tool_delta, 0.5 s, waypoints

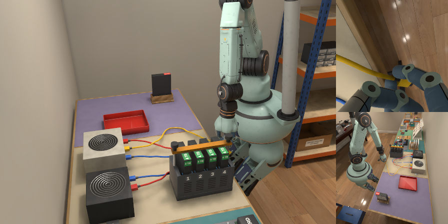R 219 742 995, -4 99 -9, 81 -3 -58, 17, tips 0 29 102, 10 4 146, -10 4 146. Base. Camera 757, -1 49 87, 100 2 0

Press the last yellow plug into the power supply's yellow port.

R483478447501502534485t500500500i486500493m513498494 B500500500
